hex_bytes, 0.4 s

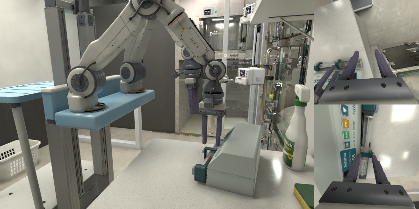R 179 294 697, 0 100 0, -88 0 47, 34. L 156 234 912, 6 100 -3, 47 -1 88, 49. Camera 375, -1 22 97, 100 2 0

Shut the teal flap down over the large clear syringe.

917A6C5507F87FC7F5000801801803800800800000
